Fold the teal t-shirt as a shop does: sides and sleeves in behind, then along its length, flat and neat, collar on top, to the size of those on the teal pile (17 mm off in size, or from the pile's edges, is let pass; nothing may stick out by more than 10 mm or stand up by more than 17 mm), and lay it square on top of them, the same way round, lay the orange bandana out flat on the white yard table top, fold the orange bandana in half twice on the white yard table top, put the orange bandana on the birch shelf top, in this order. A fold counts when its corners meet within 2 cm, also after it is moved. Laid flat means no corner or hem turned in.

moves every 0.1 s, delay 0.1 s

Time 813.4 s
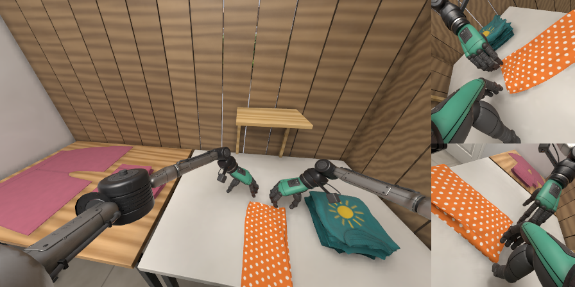C531 R568626343502600500402502518044t515517624i521577625m504576625r488577622l472578609e607551265 L527625359497600505401496515096t515511624i521396625m504395625r487395622l473398603e451559302

R498507498 L501507499
R499505498 L501506499
hold
hold
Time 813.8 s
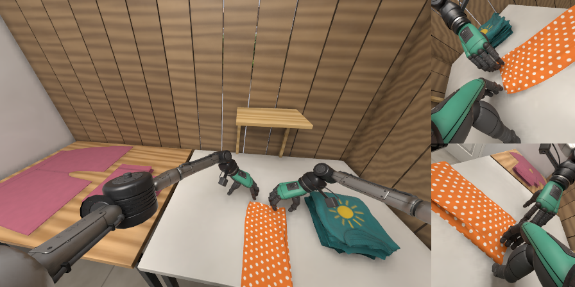C531 R568629342502600500402502518044t515517624i521577625m504576625r488577622l472578609e607552265 L528628358497600506401496514096t515511624i521396625m504395625r487395622l473398603e452560301

hold
R500500500 L499501500
R500501500 L499502499
R499503500 L500504499
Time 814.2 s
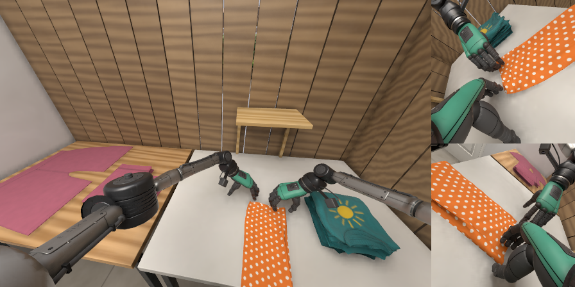C531 R568629342502600500402502518044t515517624i521577625m504576625r488577622l472578609e607552265 L528629358497600506401496515096t515511624i521396625m504395625r487395622l473398603e453561301

R499503500 L500504499
R500503500 L500505499
R500503500 L499504499
R500503500 L500504499
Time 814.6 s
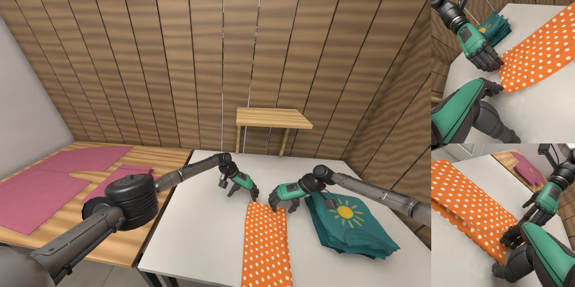C531 R568631342502600500402502518044t515517624i521577625m504576625r488577622l472578609e606553265 L528631358497600506401496515096t515511624i521396625m504395625r487395622l473398603e453561301

R500502500 L500503499
hold
R500500499
R501500499
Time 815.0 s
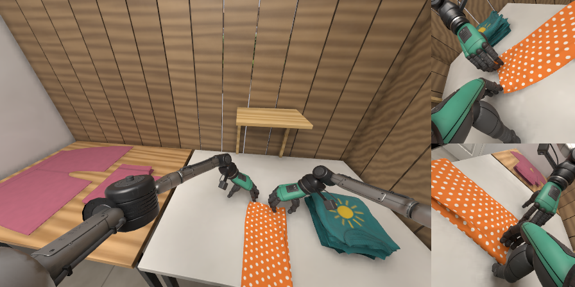C531 R568632342502600500402502518044t515517624i521577625m504576625r488577622l472578609e606554266 L528632358497600506401496514096t515511624i521396625m504396625r487395622l473398603e453562300

R503500499
R504500499
R505500498
R506500498
